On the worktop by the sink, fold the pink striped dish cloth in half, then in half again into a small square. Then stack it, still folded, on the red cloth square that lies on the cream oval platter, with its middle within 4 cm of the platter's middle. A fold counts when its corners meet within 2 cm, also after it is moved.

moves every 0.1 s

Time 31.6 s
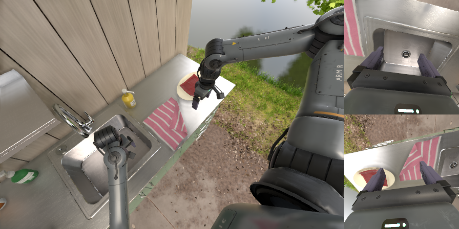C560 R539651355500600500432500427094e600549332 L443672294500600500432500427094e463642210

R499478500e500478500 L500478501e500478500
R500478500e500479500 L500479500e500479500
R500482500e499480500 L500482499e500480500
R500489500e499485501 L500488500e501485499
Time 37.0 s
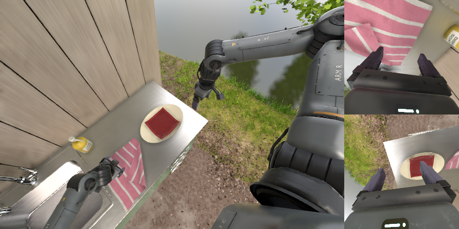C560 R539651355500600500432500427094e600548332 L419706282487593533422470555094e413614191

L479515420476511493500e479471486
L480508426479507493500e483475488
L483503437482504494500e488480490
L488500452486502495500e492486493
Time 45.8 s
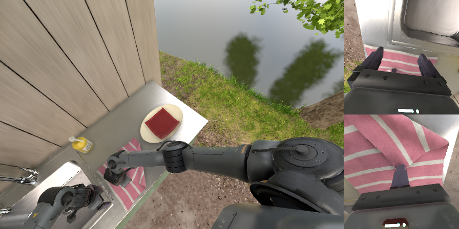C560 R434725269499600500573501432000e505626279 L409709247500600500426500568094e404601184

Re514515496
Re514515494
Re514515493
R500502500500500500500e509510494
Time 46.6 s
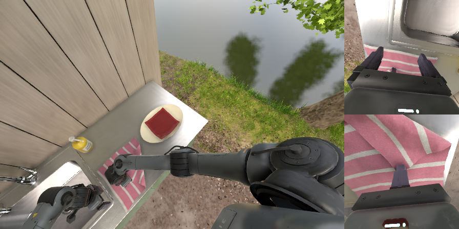C560 R434727269501600500574500432000e511633275 L409709247500600500426500568094e404601184

R500506499
R499505499
R500500500
hold
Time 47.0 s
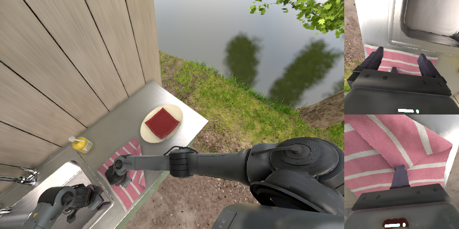C560 R434728269500600500574500433000e510632274 L409709246500600500426500568094e404601184

hold
hold
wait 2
R504499500
R509498501
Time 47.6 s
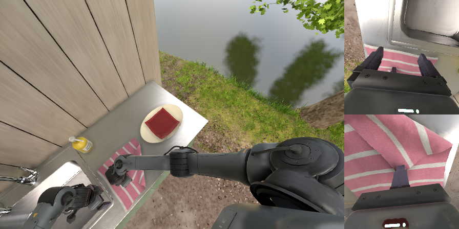C560 R435728269500600500574500432000e511633275 L409709246500600500426500568094e404601184

R515499504
R518499506
R520500506
R519500505
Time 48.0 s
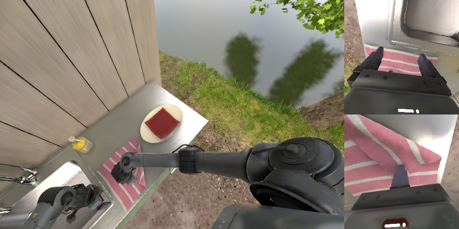C560 R442728271500600500574500432000e520639278 L409709247500600500426500568094e403601184

R512500502
hold
R499500500
hold
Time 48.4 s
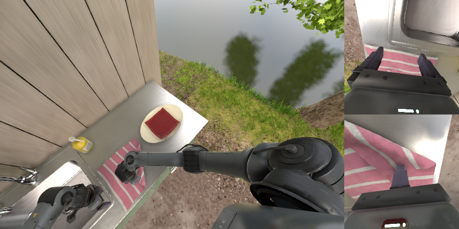C560 R445728271500600500574500432000e523640279 L409709246500600500426500568094e404601184

L501501502500500500460
L503505509500500500460
L506509517500501500460
L509513522
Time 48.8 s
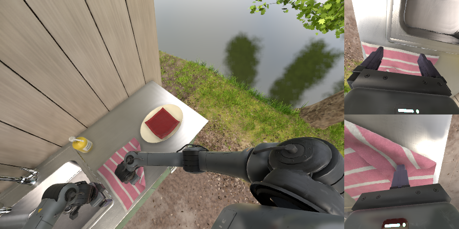C560 R445728271500600500574500432000e523640279 L411711250500600500427500568094e405603188

L509517522500501500500
L509519520500501500460
L510520517
L510519513
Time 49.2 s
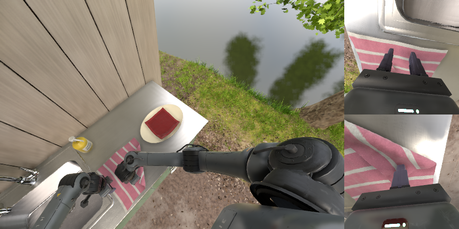C560 R445728272500600500574500432000e523640279 L415719259500600500428500569040e412608198

L508517510
L506515506
R501500501 L504514504
R507501502 L501511502
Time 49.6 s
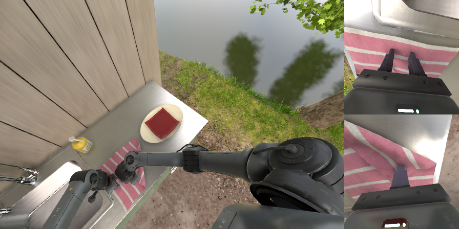C560 R445728272500600500574500432000e523640279 L418726262500600500428500569040e417612203

R514501504500501501500 L500508500
R520501505 L500504500
R523501507
R523500507
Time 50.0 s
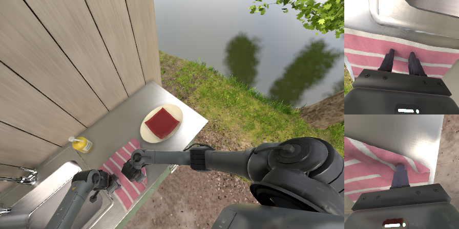C560 R453728274499600500573501432000e533644281 L418729262500600500428500569040e418614204

R523500506
R523500505
R522500505
R513500503
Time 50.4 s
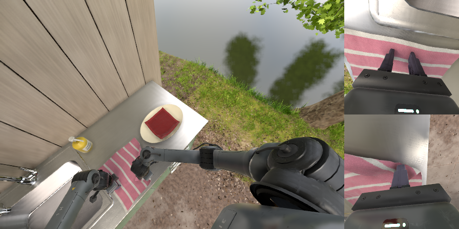C560 R463728276499600500573501432000e543647282 L418729262500600500428500569040e418614204

R504501501
hold
hold
hold
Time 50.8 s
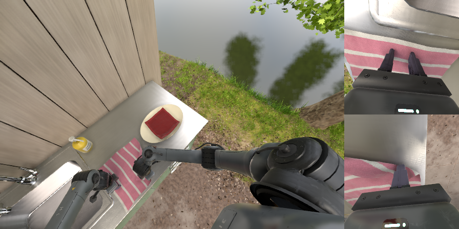C560 R464728277499600500573500432000e544648282 L418729262500600500428500569040e418614204

R498492499500500499500 L500501500
R495484497500499499500
R485485491 L500501500
R476490487
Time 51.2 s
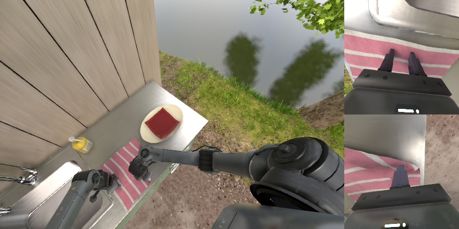C560 R460723274500600500574500433000e540648279 L418729263500600500428500569040e418614204

R471496485 L500502500
R472503485
R481509490
R491513496
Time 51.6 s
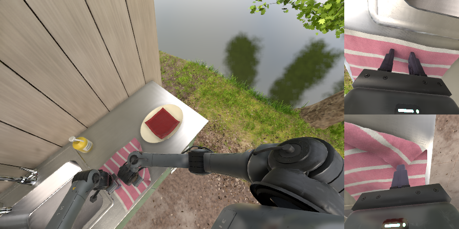C560 R450725269501600500574500432000e529644277 L418729263500600500428500569040e419614204

R501512500
R507509502
R512505504
R515502505
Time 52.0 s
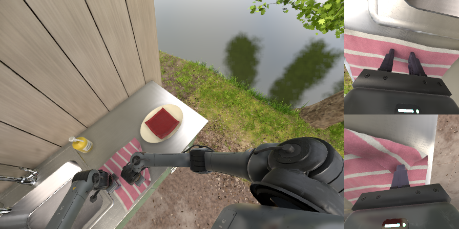C560 R452728270500600500574500432000e531644279 L418729263500600500428500569040e418614204

R520501507
R524500509
R525500509
R524500509
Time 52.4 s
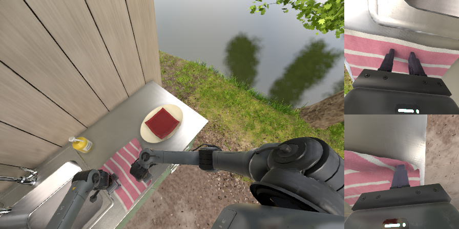C560 R463728274500600500574500433000e541647281 L418729263500600500428500569040e418614204

R525500509
R525501509
R525501509
R525500509
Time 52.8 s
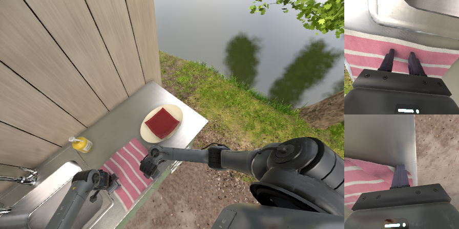C560 R474728278500600500574500432000e551649282 L418729263500600500428500569040e418614204

R525500508
R524500508
R524500509
R524499509500500500507
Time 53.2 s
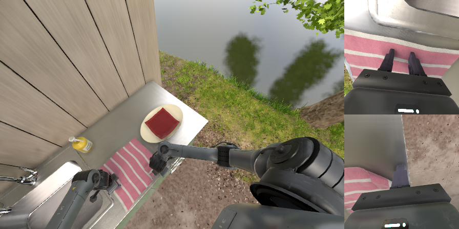C560 R484728281500600500574500432000e561650283 L418729263500600500428500569040e418614204

R522493507
R517487507500500499515
R508485508
R499484509e491505482
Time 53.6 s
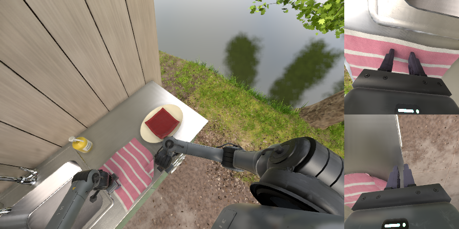C560 R491722285500600500574500433015e566650281 L418729263500600500428500569040e418614204

R491483509500500501500e486510455
R488484513500500500514e479510441
R485486520e471504457
R475488527500500499505e470499489
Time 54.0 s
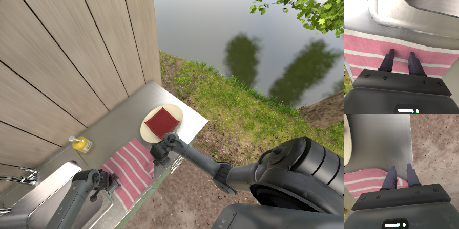C560 R484715292500600499574500432034e557653262 L418729263500600500428500569040e418614204

R468492531e474496514
R465496531501501500504e476493528
R464498531e474490536
R467499528501501500500e475488534
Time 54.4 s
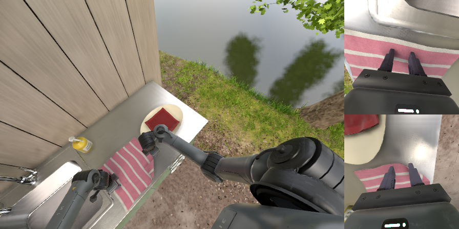C560 R469714306501600500573499432038e545650272 L418729263500600500428500569040e418614204

R474499522
R484500512
R493500504
R499500500500501501503
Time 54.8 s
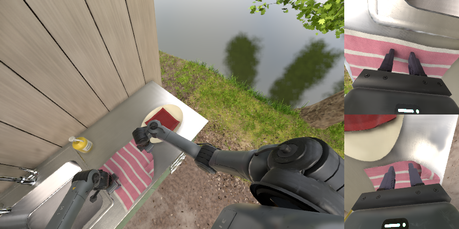C560 R463714311501600500573500431038e539647280 L418729263500600500428500569040e418614204

hold
R501500500500500500500
hold
hold
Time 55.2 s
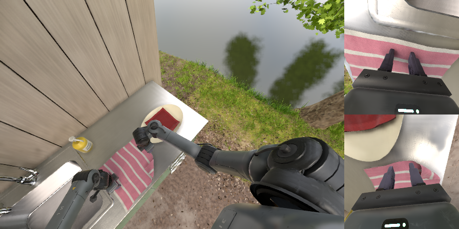C560 R463714311500600500572500431041e539647280 L418729263500600500428500569040e418614204

hold
hold
R495501487500500500460
R489502474500499500500
R485504464
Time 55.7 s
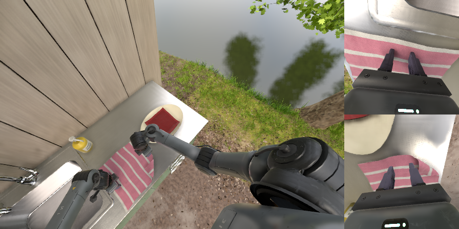C560 R460714303500600500573500432041e538647278 L418729263500600500428500569040e418614204

R484505462
R485508463
R487510466
R489514471499499501500
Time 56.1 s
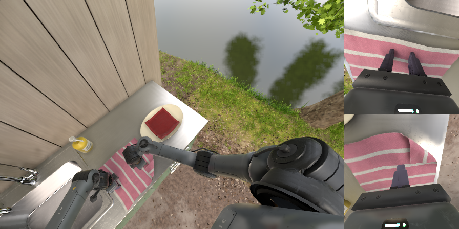C560 R453718287500600500573500432000e536647275 L418729263500600500428500569040e418614204

R491517477
R496518487500500500500
R500516494
R505514499
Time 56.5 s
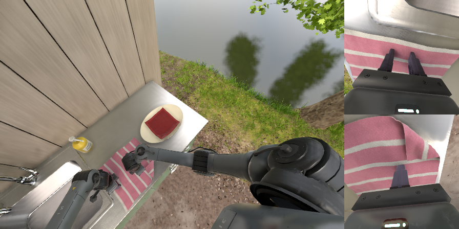C560 R451725283500600500573500432000e534646277 L418729263500600500428500569040e418614204

R508511500
R511507500
R515502501
R520500501
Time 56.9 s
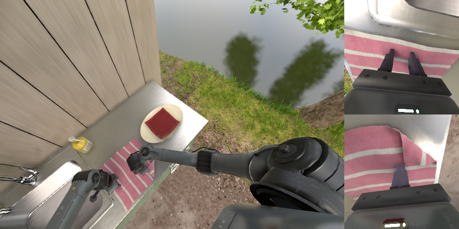C560 R457728283500600500573500432000e538647277 L418729263500600500428500569040e418614204

R524500501
R525501501
R524501501
R524500501
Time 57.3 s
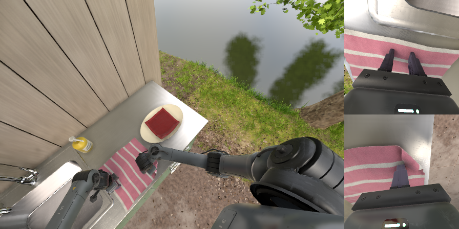C560 R468728283500600500573500432000e549650276 L418729263500600500428500569040e418614204

R525500501
R525500501
R525501501
R525501501
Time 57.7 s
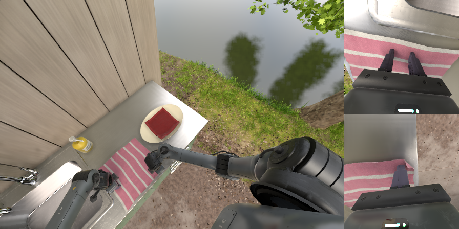C560 R479728283500600500573500432000e559652274 L418729263500600500428500569040e418614204

R525500501
R524500501
R524499501500500500510
R521493501500500500507
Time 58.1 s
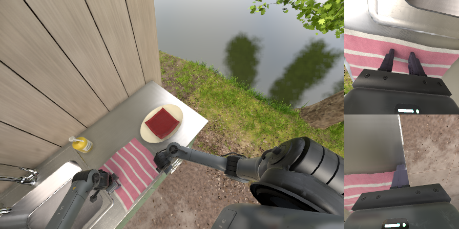C560 R488728284500600500573500432000e569652272 L418729263500600500428500569040e418614204

R516486501500500500515
R505479506
R494476513500500499526
R482478521
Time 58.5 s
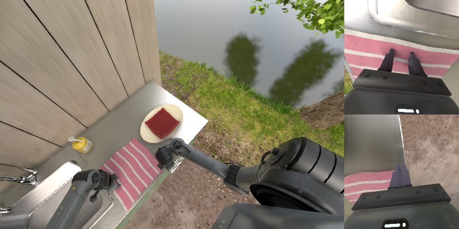C560 R490718288500600500573500432006e568654261 L418729263500600500428500569040e418614204

R474483527500500499530
R467489530500500500500
R464495530500500500510
R462497531
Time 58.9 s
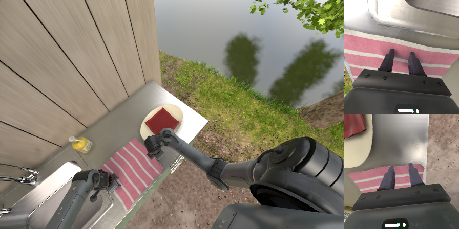C560 R476714301500600499573499432038e551652266 L418729263500600500428500569040e418614204

R463498529500501500500
R469499522
R477500515
R487500508
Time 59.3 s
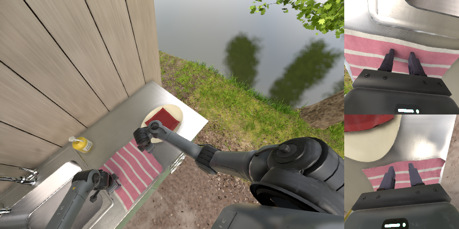C560 R463714311500600499573499431038e539647279 L418729263500600500428500569040e418614204

R496500503501501501503
hold
R501500499500500500500
hold
